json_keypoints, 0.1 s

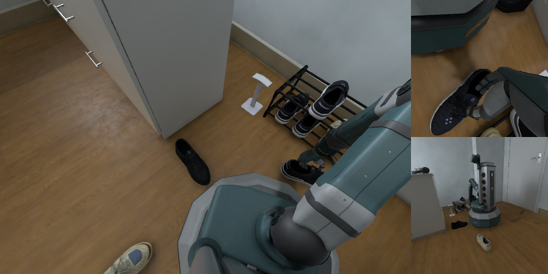R 408 -180 144, -2 -60 -80, 2 80 -60, 44, tips 15 17 124, 21 76 126, 4 76 125. Base. Head 20 63. Camera -1 194 948, 43 15 -89, 34 -94 0
{"arm": {"points": [410.0, -108.0, 240.1, 407.7, -205.7, 163.4, 408.7, -154.7, 125.0], "thumb": [14.8, 17.4, 124.0], "index": [20.8, 76.2, 125.8], "middle": [4.1, 76.2, 125.4]}, "base": [0.0, 0.0, 0.000], "head": [0.348, 1.099]}

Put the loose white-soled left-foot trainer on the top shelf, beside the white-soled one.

{"arm": {"points": [409.2, -124.1, 219.0, 407.2, -221.8, 142.3, 408.2, -170.9, 104.0], "thumb": [14.9, 17.4, 124.0], "index": [20.9, 76.6, 125.3], "middle": [4.1, 76.5, 125.1]}, "base": [0.1, 0.0, 0.000]}
